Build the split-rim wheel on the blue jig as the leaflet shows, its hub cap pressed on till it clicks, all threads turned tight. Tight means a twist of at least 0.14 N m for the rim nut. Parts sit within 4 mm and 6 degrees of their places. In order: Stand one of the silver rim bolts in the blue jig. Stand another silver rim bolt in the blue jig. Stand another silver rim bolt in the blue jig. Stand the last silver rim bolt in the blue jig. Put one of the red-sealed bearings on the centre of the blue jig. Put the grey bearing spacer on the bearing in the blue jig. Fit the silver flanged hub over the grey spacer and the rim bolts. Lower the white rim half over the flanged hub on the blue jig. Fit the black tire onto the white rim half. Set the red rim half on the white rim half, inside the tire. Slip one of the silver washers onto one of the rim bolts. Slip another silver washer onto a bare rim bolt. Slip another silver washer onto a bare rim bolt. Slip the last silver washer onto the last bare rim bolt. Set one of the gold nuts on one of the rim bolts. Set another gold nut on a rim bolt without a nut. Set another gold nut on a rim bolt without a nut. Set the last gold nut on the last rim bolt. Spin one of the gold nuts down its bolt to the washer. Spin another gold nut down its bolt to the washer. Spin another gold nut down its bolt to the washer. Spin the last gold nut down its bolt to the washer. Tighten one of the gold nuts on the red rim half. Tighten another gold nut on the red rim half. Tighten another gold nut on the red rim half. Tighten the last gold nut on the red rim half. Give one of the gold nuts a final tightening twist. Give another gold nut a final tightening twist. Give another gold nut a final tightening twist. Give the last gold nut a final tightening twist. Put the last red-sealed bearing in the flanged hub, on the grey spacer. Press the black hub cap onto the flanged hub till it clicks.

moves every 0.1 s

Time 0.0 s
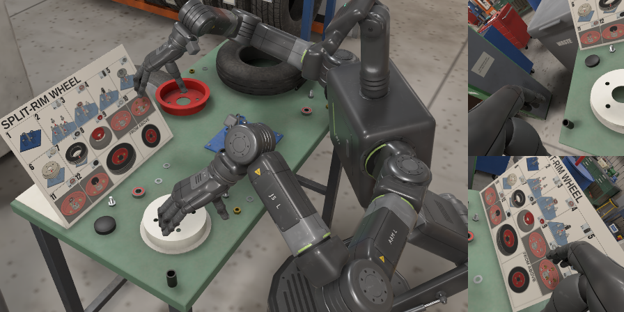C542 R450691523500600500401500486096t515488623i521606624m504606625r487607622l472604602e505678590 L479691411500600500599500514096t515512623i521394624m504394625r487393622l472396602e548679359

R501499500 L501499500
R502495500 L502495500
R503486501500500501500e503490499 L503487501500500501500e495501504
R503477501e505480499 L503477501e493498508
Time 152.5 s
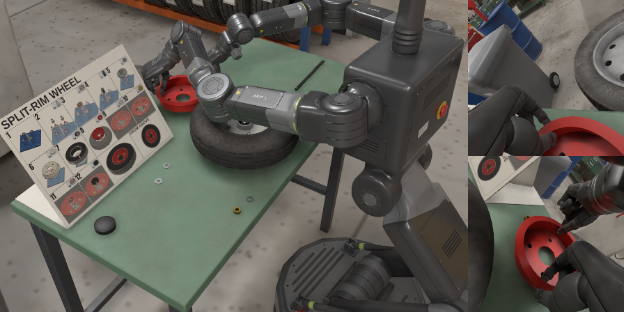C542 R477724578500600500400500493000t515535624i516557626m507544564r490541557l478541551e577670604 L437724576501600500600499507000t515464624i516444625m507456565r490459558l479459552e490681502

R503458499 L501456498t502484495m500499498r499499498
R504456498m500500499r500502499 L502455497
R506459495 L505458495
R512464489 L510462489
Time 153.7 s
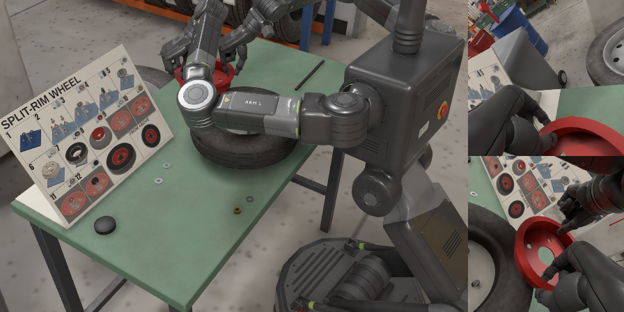C542 R498697556499600500400499493001t515536624i516558626m507545562r490543556l478541551e584651609 L458697554500600500600500507000t515465624i516444625m507455563r490458556l478459551e479672479

R530496470 L528495470e493483472
R530496471 L528494469e495481473
R529496471 L528494470e497479475
R529495470 L528494470e498479475
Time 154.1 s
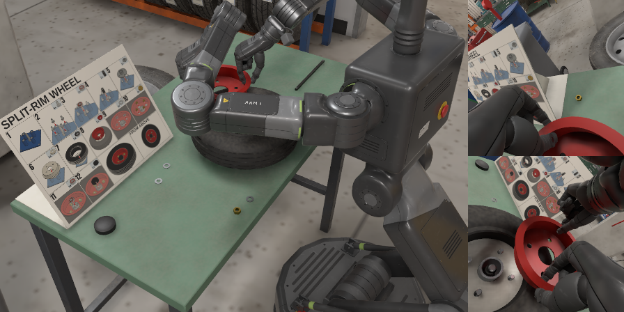C542 R510696544499600500400499494001t515536624i516558626m507545562r490543556l478541551e585648608 L470696541500600500600500507001t515465624i516444625m507455563r490458556l478459551e477665468

R530496470 L528496470e499479476
R530496471 L528495470e501477478
R529497471 L527495471e502476478
R525502475 L523500475e503481483
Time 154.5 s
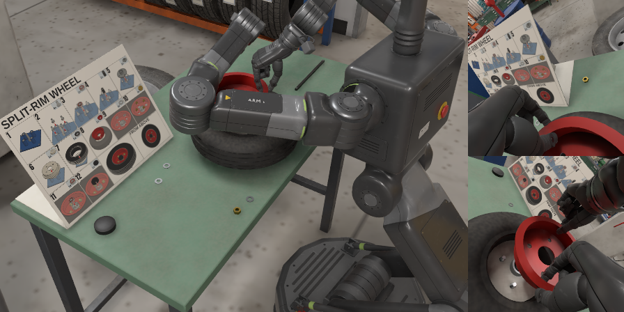C542 R521695532499600500400499494001t515536624i516558626m507545562r490543556l478541551e582644605 L481696529500600500600500507001t515465624i516444625m507455563r490458556l478459551e477656458

R520508481 L518506481e502489487
R512506490 L510505490e501494492
Le501496498
L501498500
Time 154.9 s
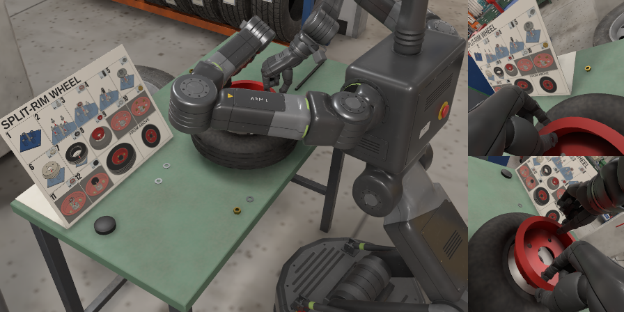C542 R526698527499600500400499493001t515536624i516558626m507545562r490543556l478541551e580644603 L486698524501600500600499507001t515465624i516444625m507455563r490458556l478459551e478652455

hold
hold
R502505500499500500500 L500504500e501496499
R501512500 L499511500499500501500e501495500
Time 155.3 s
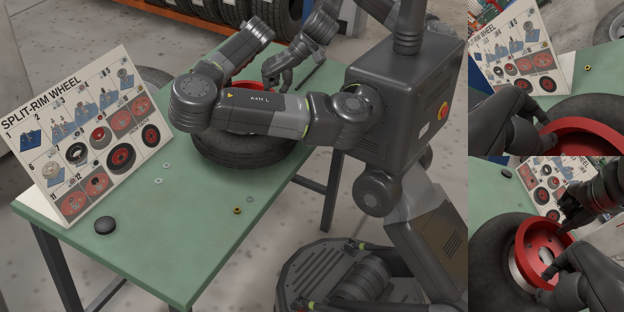C542 R526699527499600500400499494001t515536624i516558626m507545562r490543556l478541551e580645603 L486699524501600499600499507001t515465624i516444625m507455563r490458556l478459551e478652455

R501515501 L499513501e501494501
R501513500 L499511501e501497501
R502508500 L500505500
Rt502514495
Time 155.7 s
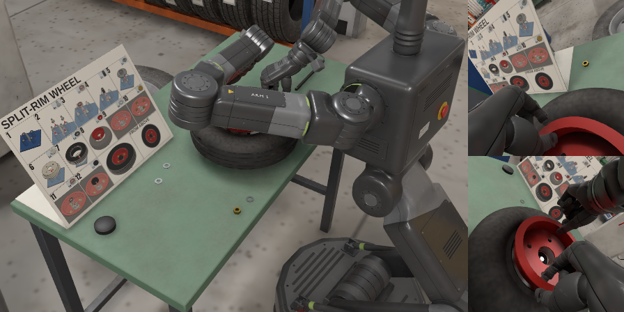C542 R526704527499600499400499494001t515536624i516558626m507545562r490543556l478541551e579649604 L486705524501600498600500507001t515465624i516444625m507455563r490458556l478459551e478651456

L500497500
hold
hold
R501501500 L499500500t501483494i502511496r500499500l500499499
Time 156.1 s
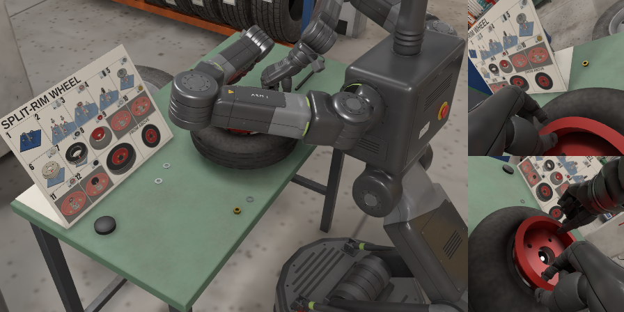C542 R526705527499600499400499494000t516536624i516558626m507545562r490543556l478541551e579649604 L486705524501600499600500507001t515465624i516444625m507455563r490458556l478459551e478651456

R500503500 L499502500501500501500e500497498
R501505500 L499504500e502493499
R502505500 L500503500e501494499
R502505500 L500503500e501497501
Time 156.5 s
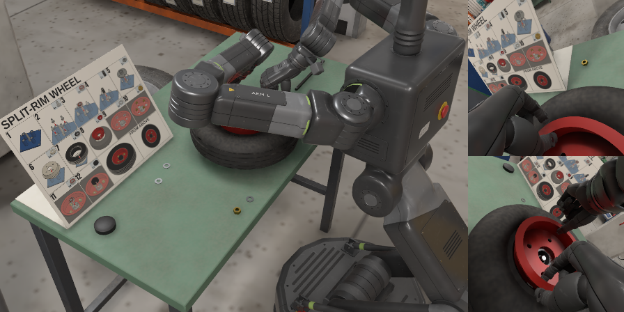C542 R526707527499600499400499494000t516536624i516558626m507545562r490543556l478541551e579650604 L486707524500600499600500506001t515465624i516444625m507455563r490457556l478458550e478649455

R502504500 L500502501
R502502500500500499500 L500501501
R502500500 L500499500
hold
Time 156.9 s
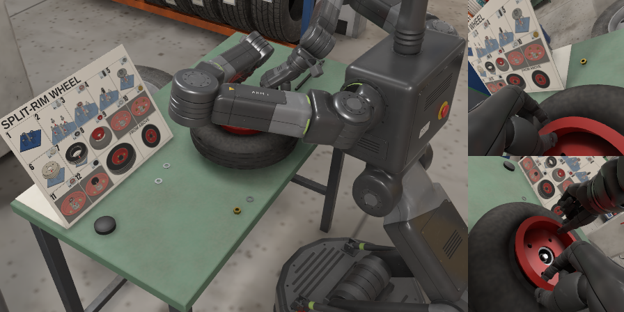C542 R526708527499600499400499494000t516536624i516558626m507545562r490543556l478541551e578651604 L486709524500600499600500506001t515465624i516444625m507455563r490457556l478458550e478649456

hold
hold
R502500500 L500498500
R502502500501499500500 L501500500500499501500
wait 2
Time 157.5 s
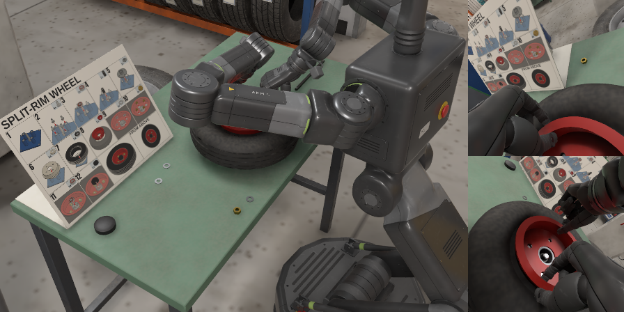C542 R526709527499600500400499493000t516536624i516558626m507545562r490543556l478541551e578651603 L486709524500600499600500507000t515465624i516444625m507455563r490457556l478458550e478650456

hold
R502499500500500500500 L502499500500500500500
hold
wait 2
Rt501512496i502485495 Lt502486495i502510496
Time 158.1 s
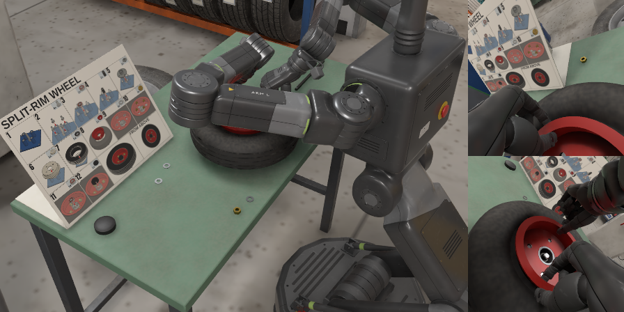C542 R526709527499600500400499493000t516536624i516558626m507545562r490543556l478541551e578651603 L486710524501600499600499507000t515464624i516443625m507455563r490457556l478458550e478650456

Rt501505498i501494498 Lt501494498i501504498
Rt500499500i501500500 Lt500501500i499500500
Rt500499500i500501500 Li499499500
Rt500499500i500501500 Lt500501500i500499500
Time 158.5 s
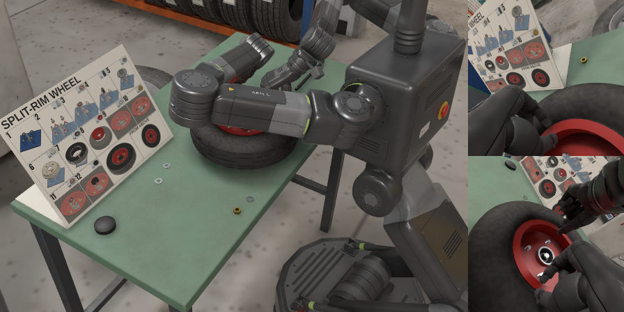C542 R526709527499600500400499493002t516535624i516559626m507545562r490543556l478541551e578651603 L486709524500600499600500507002t515466624i516442625m507455563r490457556l478458550e478650456

Rt500496500i499505499m500500502r500499502l500499501 Lt500502500i500498500m500500501
Rt500491500i499509499m500499507r500496503l501497503 Lt500508500i500492500m500499503r500502504l500501501
Rt499493500m500499505r500499505l500498505 Li499492500m500501506r500501504l500501504
Ri499504500m500499507r500499503l500499503 Lm500501504r500501507l501502507
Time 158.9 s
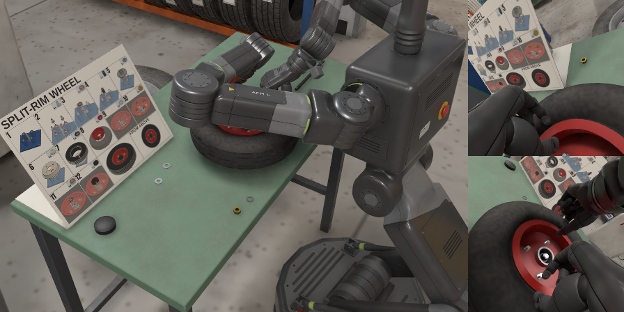C542 R526709527499600500400499493011t516530624i515567625m507544568r490541560l478539555e578651603 L486709524500600499600500507012t515473624i516437624m507455568r490459560l478459553e478650456

Rt499495501i500501500m500500505r500501505l500500502 Li499495501m500501506r500501505
Rt499494501m500500505l501500502 Li499495501m500501505r500501505l500500502
Rr500501503 Li499494501r500500502l500500502
Rt499493501r500500502l501500502 Lm499500502r500500502l501501502
Rl500500502 Li499493501l501501502
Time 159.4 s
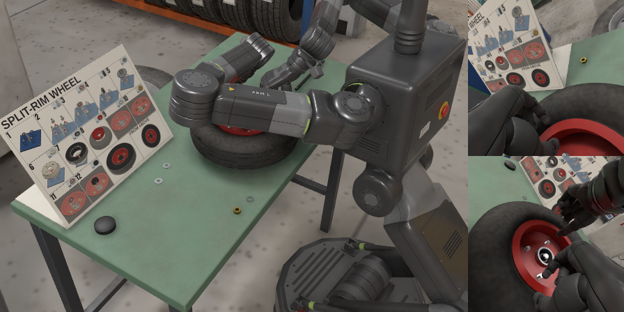C542 R526709527499600500400499493011t515529624i515568625m507543574r490541564l479539557e578651603 L486709524500600499600500507012t515474624i516436624m507457573r490459565l478460558e478650456

Rt499492501r500499501 Li498492502m500500501
Rt499492502r500499501l500500501 Lm500500501
R502496500t499492502 Li498491502
R502487500t499491502
R503483500 Li498490501
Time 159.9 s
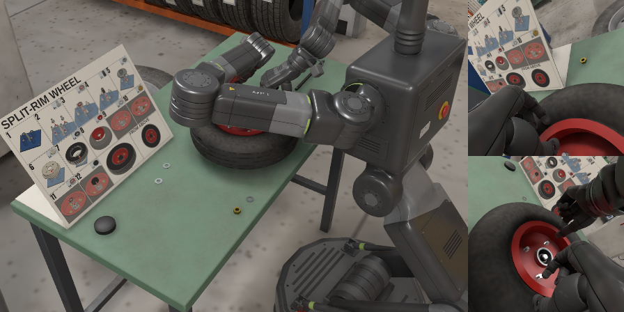C542 R526707527499600500400499493017t514523625i515568625m507543574r490540566l479539559e578650603 L486709524500600499600500507013t515474624i515435625m506457574r490460566l479461559e478650456

R502488500t500499500
R501495500t501504499
Rt501505499 Li499491501
Li499490501
